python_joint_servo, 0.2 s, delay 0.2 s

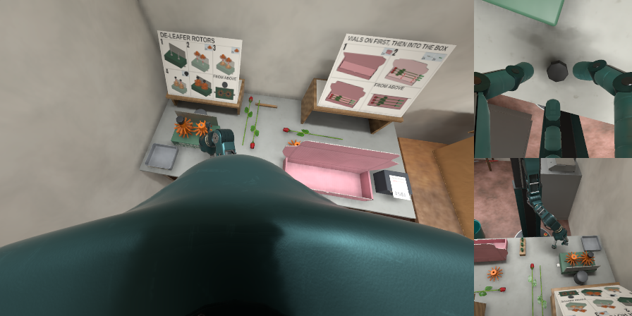R joints -8 1 109 34 -84 124, 423 112 121, 8 2 -100, -39 -92 -5, 50, tips 0 -33 152, 29 17 153, -29 17 152. Torso joints 794. Base. Camera 86 -2 863, 38 -1 -93, -2 -100 0
arm.servo_j([-0.139, 0.026, 1.905, 0.600, -1.463, 2.166])
arm.gripper.move(0.050)
arm.move_thumb(0.000, -0.033, 0.152)
arm.move_index(0.029, 0.017, 0.153)
arm.move_middle(-0.029, 0.017, 0.152)
torso.move(0.794)
base.move(0.000, 0.000, 0.000)

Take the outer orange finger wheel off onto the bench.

arm.servo_j([-0.183, 0.205, 1.881, 0.593, -1.449, 2.239])
